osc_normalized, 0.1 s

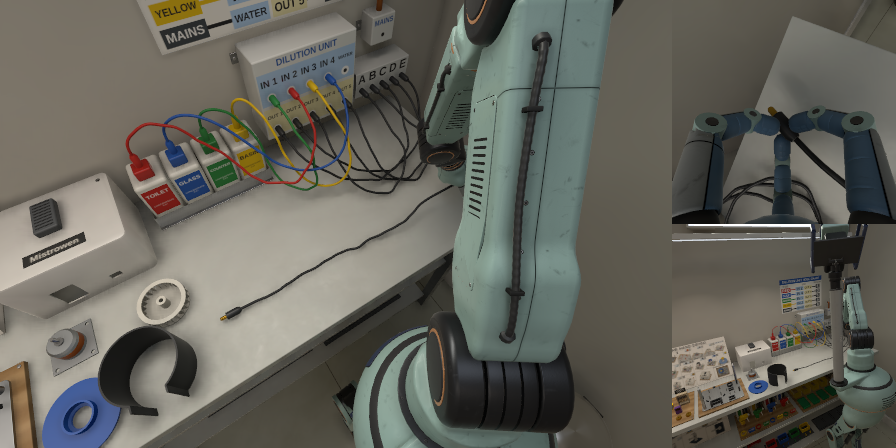R 302 -385 65, -6 -61 -79, 8 78 -62, 13, tips 0 -13 131, 14 6 132, -14 6 132. Base. Head -32 58. Camera 29 173 695, 45 -28 -85, -53 -85 0

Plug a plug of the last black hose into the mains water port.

[0.079, -0.007, 0.118, -0.011, -0.014, 0.127, 1.00, 0.000, 0.000, 0.000, 0.000, 0.000, 0.000, 0.000, 0.000, 0.000, 0.000, 0.000, 0.000, 0.000, 0.000]
